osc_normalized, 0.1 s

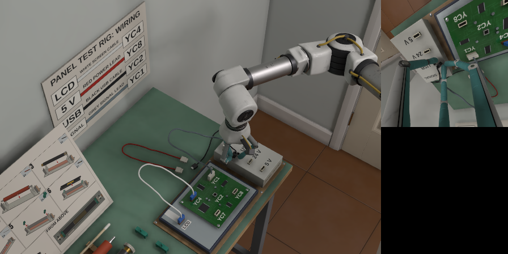R 520 -181 74, 8 -15 -98, 90 43 1, 12, tips 0 -27 200, 5 3 199, -5 1 198. Base. Camera 172 761 1437, 29 -56 -78, -89 -46 0

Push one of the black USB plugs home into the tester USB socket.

[-0.002, 0.005, 0.033, 0.000, 0.001, -0.025, 0.89, 0.000, 0.000, 0.000, 0.000, 0.000, 0.000, 0.000, 0.000, 0.000, 0.000, 0.000, 0.000]
